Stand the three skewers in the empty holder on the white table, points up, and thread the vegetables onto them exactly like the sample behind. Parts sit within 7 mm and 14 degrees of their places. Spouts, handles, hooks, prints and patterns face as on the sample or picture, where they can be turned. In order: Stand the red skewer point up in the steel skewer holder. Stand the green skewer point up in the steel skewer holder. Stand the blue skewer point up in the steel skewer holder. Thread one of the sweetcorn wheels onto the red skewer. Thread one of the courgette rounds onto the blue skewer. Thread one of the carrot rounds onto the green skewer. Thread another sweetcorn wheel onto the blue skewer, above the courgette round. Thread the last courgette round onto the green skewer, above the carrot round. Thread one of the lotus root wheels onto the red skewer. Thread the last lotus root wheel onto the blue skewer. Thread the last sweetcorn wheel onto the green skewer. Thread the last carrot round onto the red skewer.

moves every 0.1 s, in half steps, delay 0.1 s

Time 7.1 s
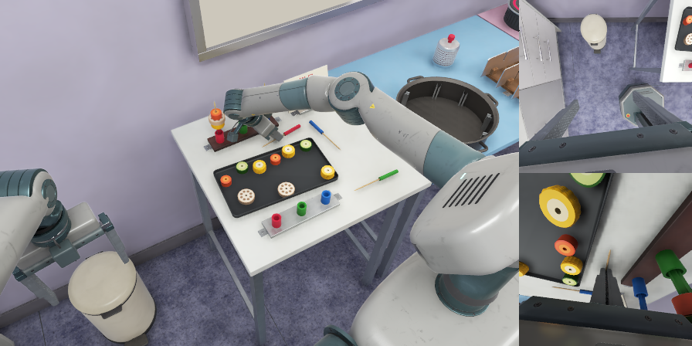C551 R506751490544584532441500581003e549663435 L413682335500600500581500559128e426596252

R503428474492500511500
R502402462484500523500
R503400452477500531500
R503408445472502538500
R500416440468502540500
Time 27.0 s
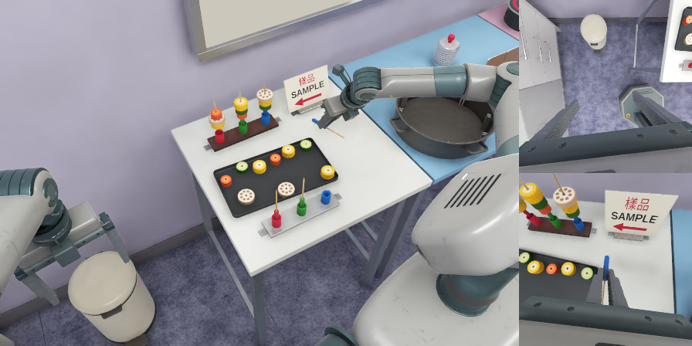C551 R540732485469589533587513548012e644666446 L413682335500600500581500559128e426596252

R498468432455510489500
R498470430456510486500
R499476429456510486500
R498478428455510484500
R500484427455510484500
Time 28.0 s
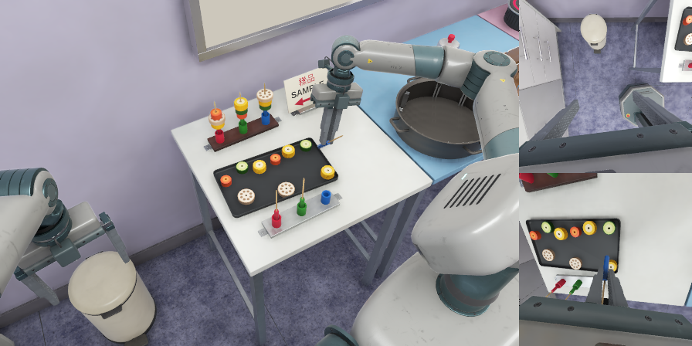C551 R539723456489596473596518524012e629662451 L413682335500600500581500559128e426596252

R498494428457508481500
R499498425457508479500
R499500425458508478500
R499502425458508478500
R500508422464506480500
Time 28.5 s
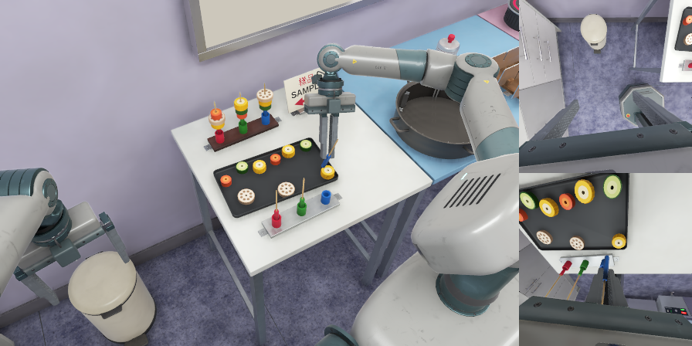C551 R538723441500584446599509513012e620664452 L413682335500600500581500559128e426596252

R500516418470506483500
R500518431481504489500
R501512455490502494500
hold
hold
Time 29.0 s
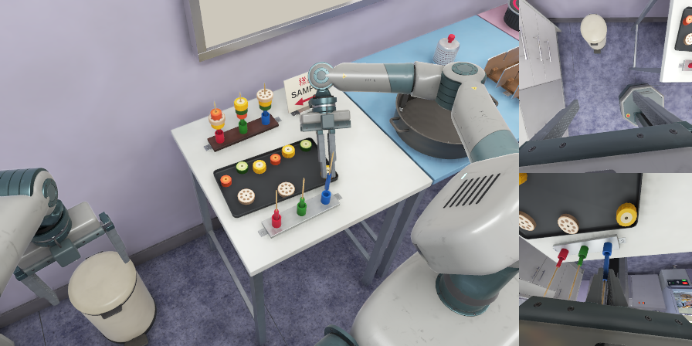C551 R538725427506572431600500509012e616670452 L413682335500600500581500559128e426596252

hold
hold
R502514499
R502528499
R502542499
R502546499
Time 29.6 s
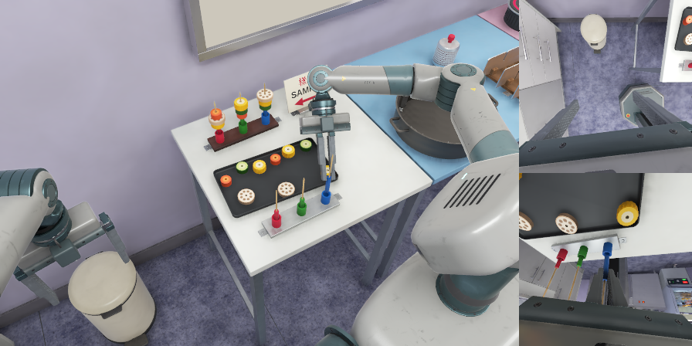C551 R538727425507571430600500509012e616671452 L413682335500600500581500559128e426596252

R502546499
R502544499
R502530499
hold
hold
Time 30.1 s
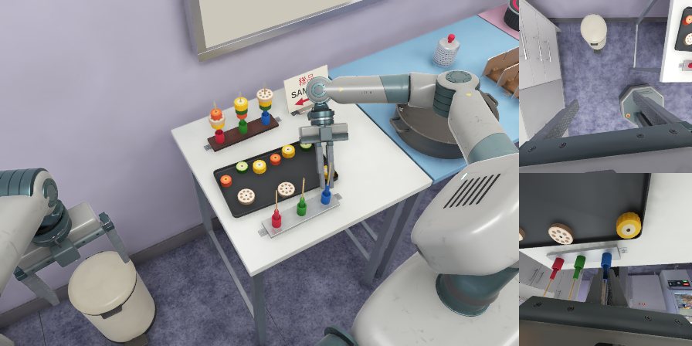C551 R538737426506571430600500509012e615676451 L413682335500600500581500559128e426596252

hold
R502500499500500500520
hold
hold
hold
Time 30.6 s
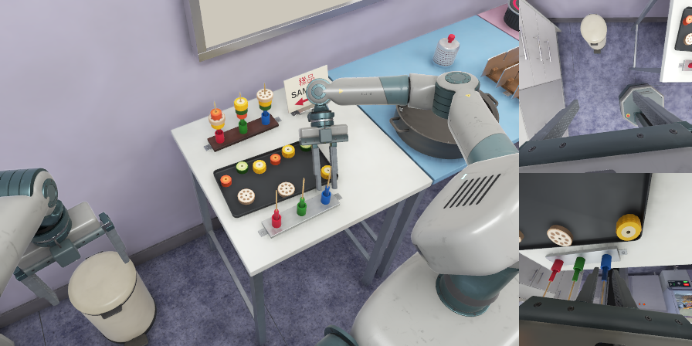C551 R538737426506571430600500509032e615676451 L413682335500600500581500559128e426596252

R500484513
R496458538
R487436562507496505500
R476426574517488512500
R463432575527482518522
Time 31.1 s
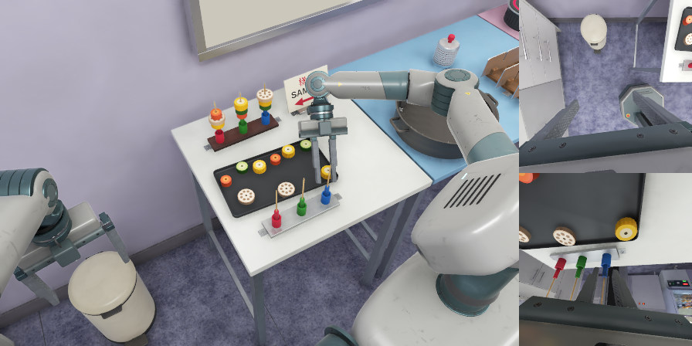C551 R537732431506571430600500509032e614674451 L413682335500600500581500559128e426596252

R451440570532478520500
R438456561534476519500
R425468552534474519500
R416482542535474518500
R410494534535472518500e424468494
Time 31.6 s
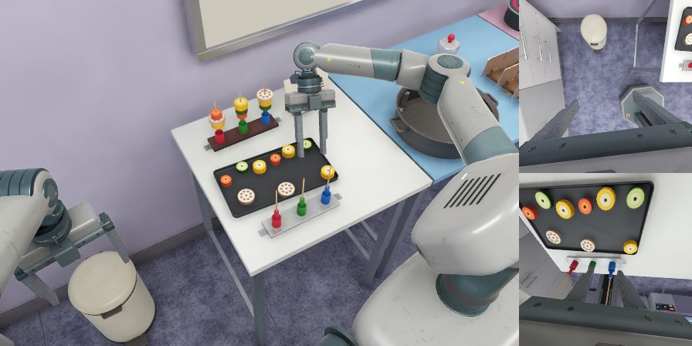C551 R526721445505585447596510525054e604664452 L413682335500600500581500559128e426596252

R407506527537472518500
R407518523536472516500
R408528522536472514500
R413540522535470512500
R422552522536470511500
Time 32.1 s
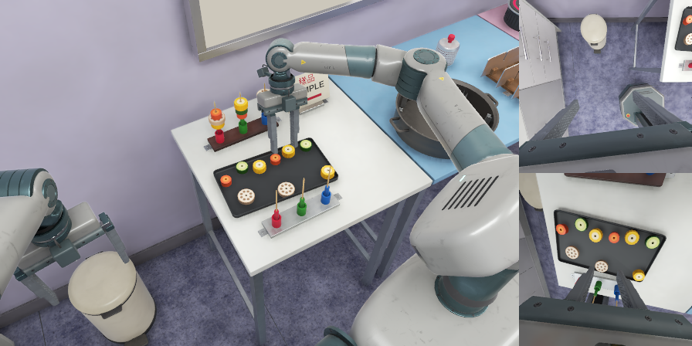C551 R507723451503596471588511547054e588659451 L413682335500600500581500559128e427597252

R431564522536470510500
R443574521533472509500
R456580519528478507500
R471568514520484504500
R486542507
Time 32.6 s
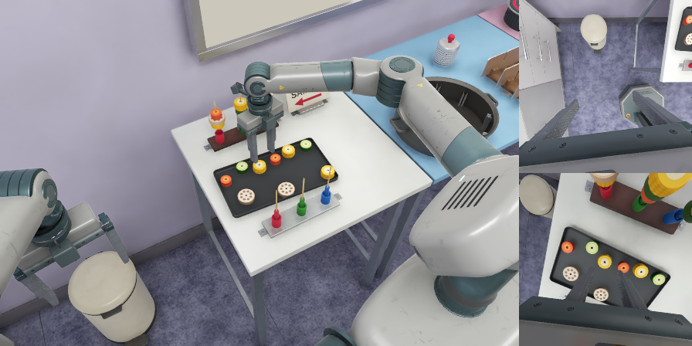C551 R492736456501600495575503566054e576663448 L413682335500600500581500559128e427597252

hold
hold
hold
hold
hold
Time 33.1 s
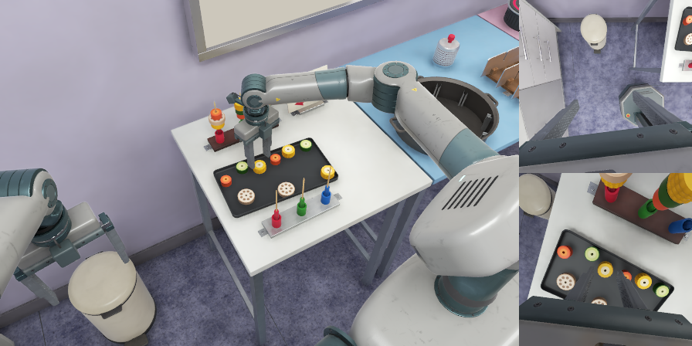C551 R490742457500600500573500569054e574665447 L413682335500600500581500559128e427597252

hold
hold
R504498500
hold
hold
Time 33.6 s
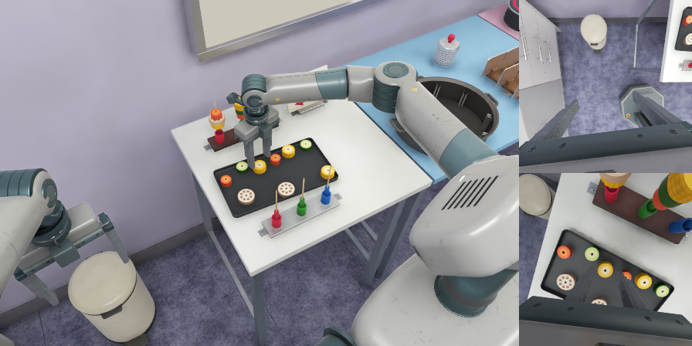C551 R490742457500600500573500569054e574665447 L413682335500600500581500559128e427597252

hold
hold
hold
R504520498501500502496
R504540500
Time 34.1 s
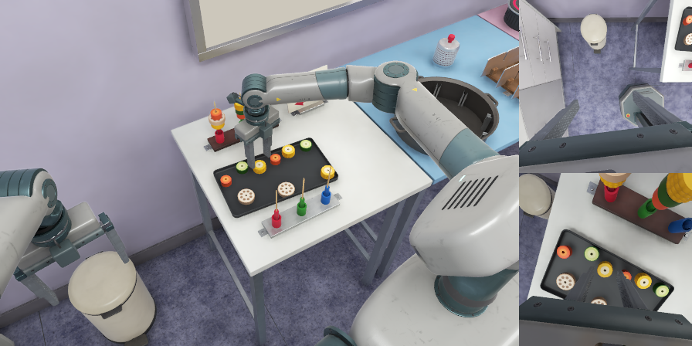C551 R490742457500600500573500569054e575665447 L413682335500600500581500559128e427597252

R506552499
R504544500
R502526499
R502512499
hold
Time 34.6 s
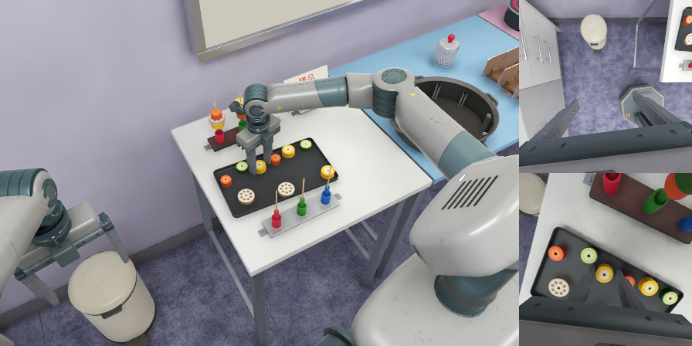C551 R491750457500600500573500569050e575670447 L413682335500600500581500559128e427597252

R502498499500500500460
R502498499500500500460
R502498499500500500460
R502498499500500500490
R502492499500500500490
R504458498500500500490
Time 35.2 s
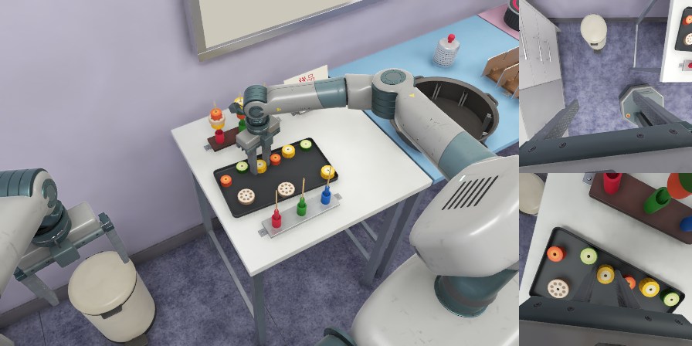C551 R491751457500600500573500569040e575670447 L413682335500600500581500559128e427597252

R505418496500502500500
R506380486500506500500
R509366473500510500500
R515366453500514500500
R517372434500516500500
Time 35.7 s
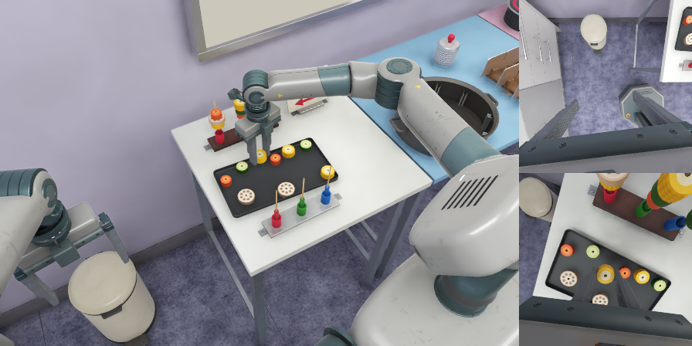C551 R491735455500600500575500566040e576661448 L413682335500600500581500559128e427597252

R525388413499516498500
R528404396497516499500
R531426381497516499500e511452499
R533444371497518499500
R534460364499518498500
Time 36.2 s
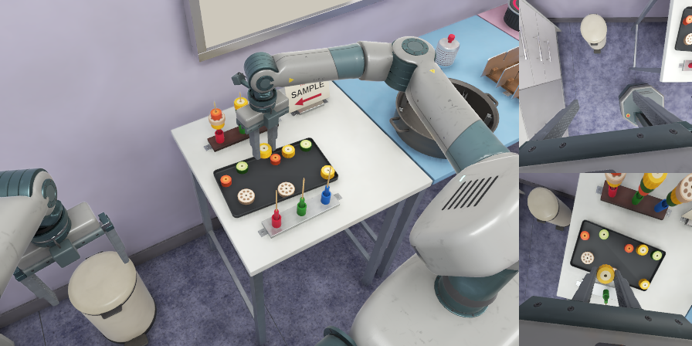C551 R495712438499600501582500558040e580649449 L413682335500600500581500559128e427597252

R535474361499516498500
R533486369497512499500
R529494384497510499500
R521498423
R511500459
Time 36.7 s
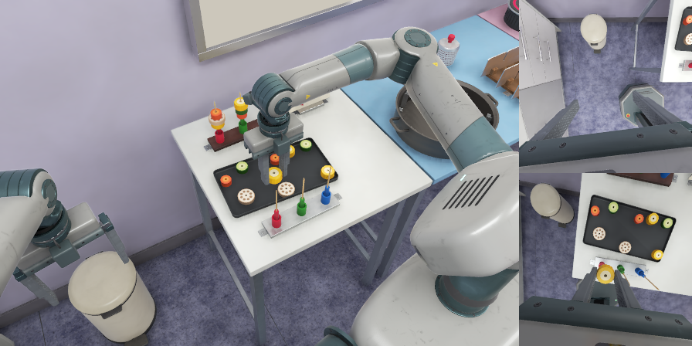C551 R501706411500600501587500548040e578643447 L413682335500600500581500559128e426596252

R506500486
hold
hold
hold
R501510497
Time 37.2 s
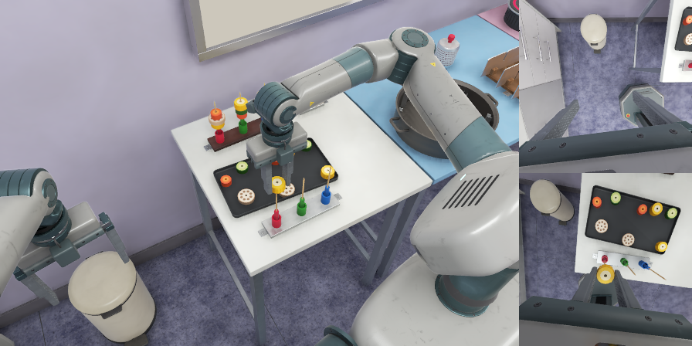C551 R503707406500600500588500547040e577643447 L413682335500600500581500559128e426596252

R500522496
R500536496
R501544497
R502560499
R504588500500500500500
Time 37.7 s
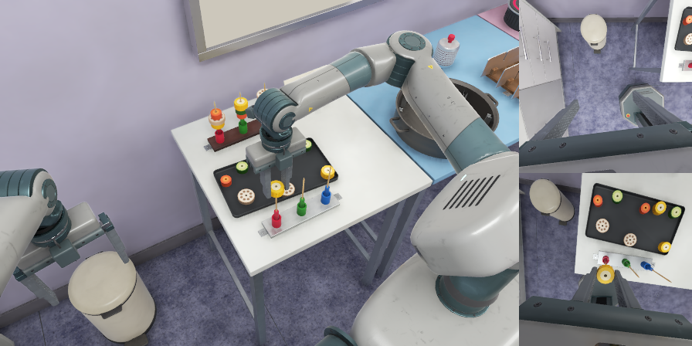C551 R502710405500600500588500547040e576645447 L413682335500600500581500559128e426596252

R504610503
R504620503
R504612503
R504596500
R506576499
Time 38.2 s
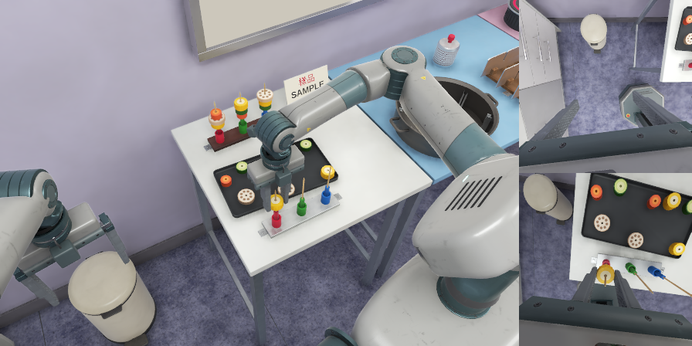C551 R502727405499600500588500547040e575655448 L413682335500600500581500559128e426596253

R506556499
R504532500
R504514500
R504508500
hold
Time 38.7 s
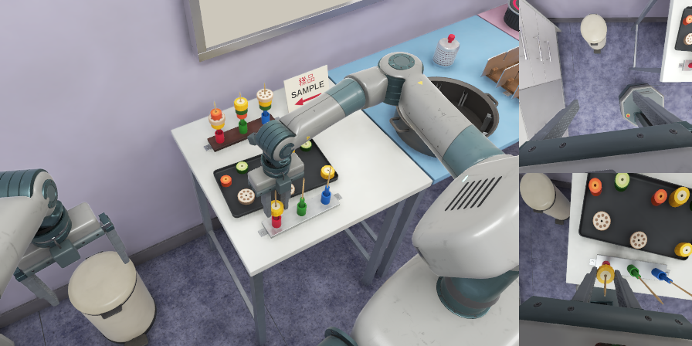C551 R502732405499600500588500547040e575659448 L413682335500600500581500559128e426596253

hold
hold
R504516500e497502499
R504526500
R504532500
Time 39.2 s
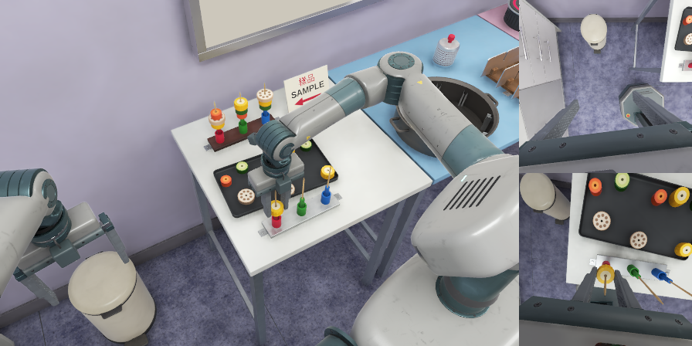C551 R502732405499600500588500547040e575659448 L413682335500600500581500559128e426596252

R504534500
R504522500
R504506500
R504502500
hold
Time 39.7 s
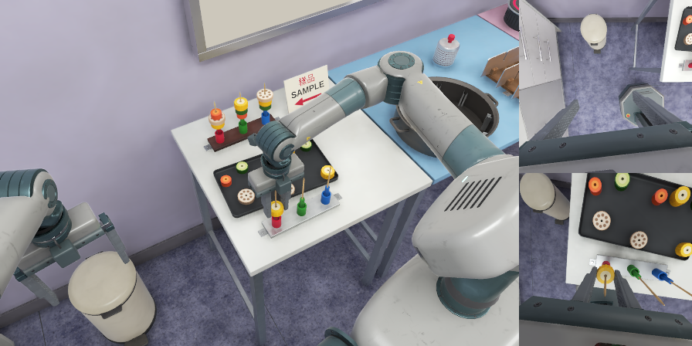C551 R502732405499600500588500547040e575658448 L413682335500600500581500559128e426597253

R504502500
hold
hold
hold
R504502500500500500514
hold
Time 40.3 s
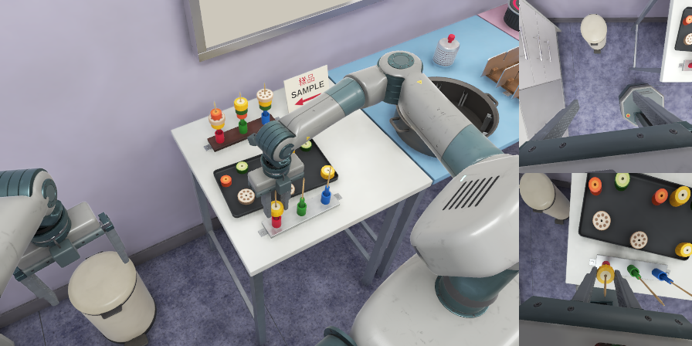C551 R502732405500600500588500547040e575658448 L413682335500600500581500559128e427597252

hold
hold
R494494516
R479488543
R461486576500502500500
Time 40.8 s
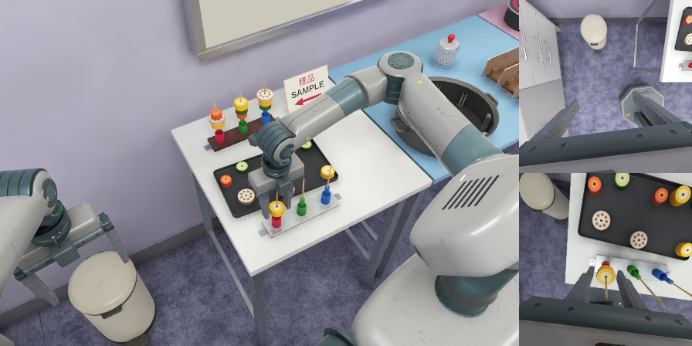C551 R502733405500600500588500547054e576659448 L413682335500600500581500559128e427597252

R452492599500504500500
R447500612500504500496
R446506615500506500500
R447512616501506502500
R448516614501508502500
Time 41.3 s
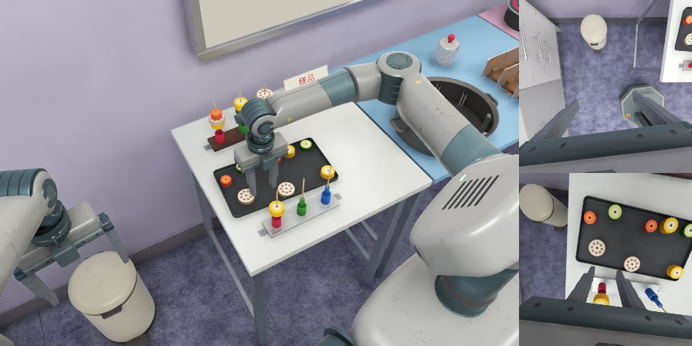C551 R492732425501600499589500545050e574659447 L413682335500600500581500559128e427597252

R448524614
R448530614503508501500
R453538605
R459542591504506503500
R471538565
